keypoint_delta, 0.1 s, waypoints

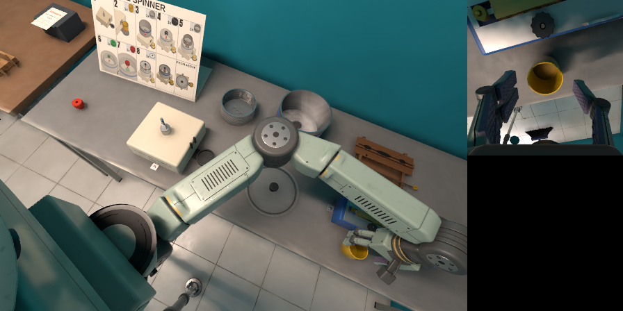R 411 643 15, 0 100 0, 77 0 -63, 78. Base. Camera 726, 6 91 41, 100 -7 0

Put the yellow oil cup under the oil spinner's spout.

R500538501500500498500500498 B500500500
